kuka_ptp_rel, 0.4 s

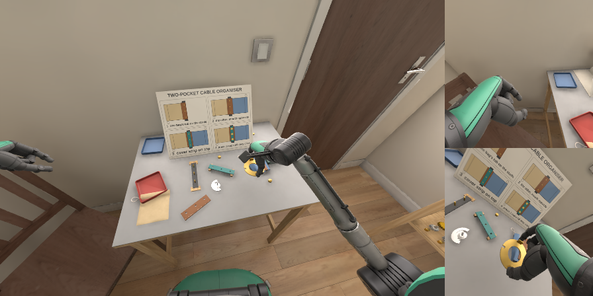R joints 18 28 -21 126 17 -87 26, 466 -147 113, 3 0 -100, 99 14 3, 44, tips 15 7 124, 15 86 125, 7 45 62, -10 43 56, -22 42 51. L joints -19 51 45 114 65 -67 33, 438 486 200, 25 -37 -89, -86 -50 -3, 11, tips 15 -28 125, 15 -65 126, 7 -44 74, -10 -40 66, -21 -39 59. Torso joints 250. Base. Camera 137 -5 544, 70 -5 -71, -6 -100 1

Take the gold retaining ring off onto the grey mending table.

R: PTP_REL {A1 -7.33, A2 -0.25, A3 -4.69, A4 -4.83, A5 -7.76, A6 11.03, A7 2.54}
R: GRIP(28.8)
L: PTP_REL {A1 0.00, A2 -0.02, A3 0.02, A4 -0.04, A5 0.03, A6 0.01, A7 -0.05}
